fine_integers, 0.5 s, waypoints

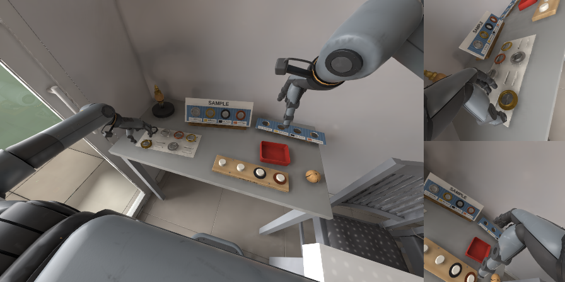R 495 -98 336, 0 0 -100, 100 0 0, 96, tips 17 -13 122, 29 106 123, 6 107 125, -18 107 121. L 479 483 51, -1 2 -100, -80 60 2, 60, tips 17 -8 124, 27 -84 125, 6 -85 125, -13 -40 67. Base. Camera 123 20 595, 61 17 -78, 26 -96 0
49507,-9846,33634,22212,22211,1,9600,1683,-1271,12193,2906,10595,12350,560,10699,12461,-1797,10678,12108,47881,48348,5082,-14117,28062,370,5989,1706,-843,12392,2697,-8437,12501,560,-8526,12486,-1308,-4004,6696,0,0,0

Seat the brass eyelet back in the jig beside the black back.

49520,-9854,33625,22213,22213,3,9600,1682,-1267,12194,2905,10594,12350,560,10697,12462,-1797,10676,12109,47073,46622,3252,-10593,29203,1293,5983,1719,-851,12395,2747,-8453,12503,560,-8546,12489,-1332,-4002,6707,-2,0,2
